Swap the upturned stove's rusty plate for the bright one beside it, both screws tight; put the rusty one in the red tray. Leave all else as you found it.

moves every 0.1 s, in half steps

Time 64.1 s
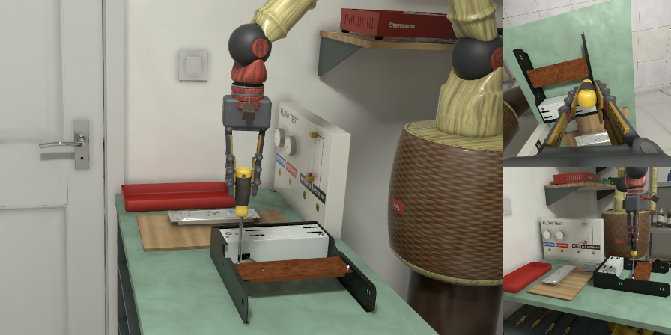C516 R502599555500600500401500489031e574465598

R501512504498488500500
R500506502500450500500
R502504501500406500500
R502502501500384500500
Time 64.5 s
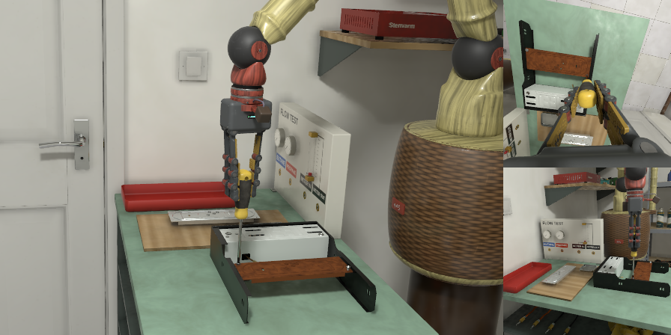C516 R502600555500600499411500455031e573466598

R502502501500378500500
R503502503500378500500
R503502503500378500500
R501502504500378500500
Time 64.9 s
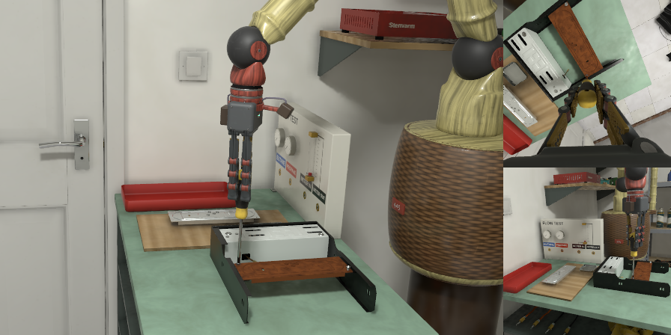C516 R502600554500600499479499402031e573466598

R501502504500378500500
R503502503500378500500
R502502501500378500500
R502502501500380500500
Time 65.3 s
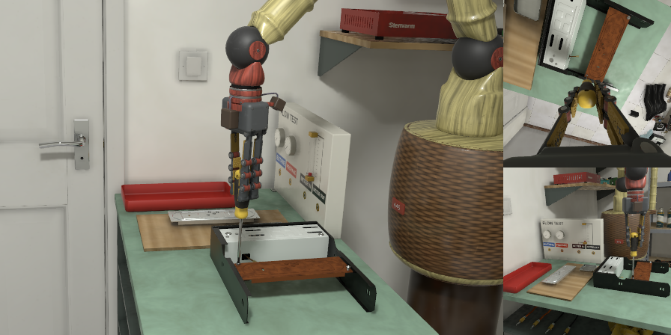C516 R502600554501600500571499429031e573466598

R503502503500380500500
R505502503500378502500
R505502503500378502500
R503502503500378500500
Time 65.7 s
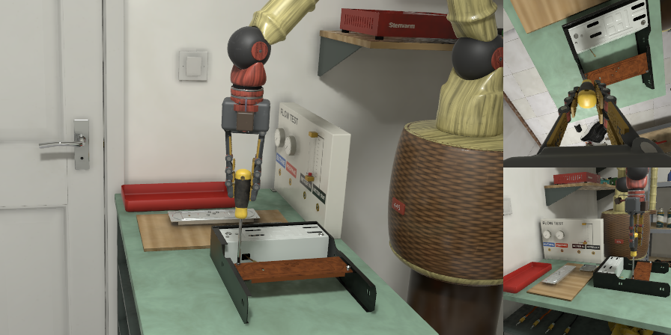C516 R502600554500600501600500510031e573466597

R501502504500378500500
R503502503500378500500
R503502503500378502500
R503502503500378502500
